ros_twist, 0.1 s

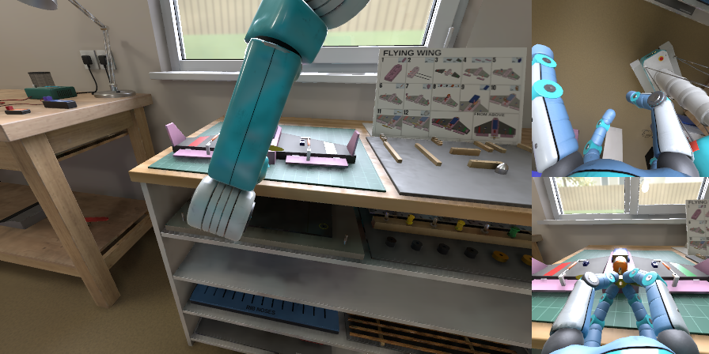R 529 -292 70, 73 -69 3, -47 -52 -71, 12, tips 0 -12 123, 13 0 122, 0 13 123, -12 0 123. L 397 253 196, 0 0 -100, 24 -97 0, 26, tips 0 20 123, 96 0 108, 0 -19 123, -93 0 111. Base. Head -36 28. Camera 151 -53 232, 72 -52 -46, -58 -81 0

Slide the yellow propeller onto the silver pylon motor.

right_twist: {linear: {x: 0.000, y: 0.000, z: 0.000}, angular: {x: 0.00, y: 0.00, z: 0.00}}
right_gripper: {position: 0.000}
right_thumb: {thumb_x: 0.000, thumb_y: 0.000, thumb_z: 0.000}
right_index: {index_x: 0.000, index_y: 0.000, index_z: 0.000}
right_middle: {middle_x: 0.000, middle_y: 0.009, middle_z: 0.005}
right_ring: {ring_x: 0.000, ring_y: 0.000, ring_z: 0.000}
left_twist: {linear: {x: 0.000, y: 0.000, z: 0.000}, angular: {x: 0.00, y: 0.00, z: 0.00}}
left_gripper: {position: 0.026}
left_thumb: {thumb_x: 0.000, thumb_y: 0.000, thumb_z: 0.000}
left_index: {index_x: 0.000, index_y: 0.000, index_z: 0.000}
left_middle: {middle_x: 0.000, middle_y: 0.000, middle_z: 0.000}
left_ring: {ring_x: 0.000, ring_y: 0.000, ring_z: 0.000}
cmd_vel: {linear: {x: 0.000, y: 0.000}, angular: {z: 0.00}}
head: {pan: 0.00, tilt: 0.00}
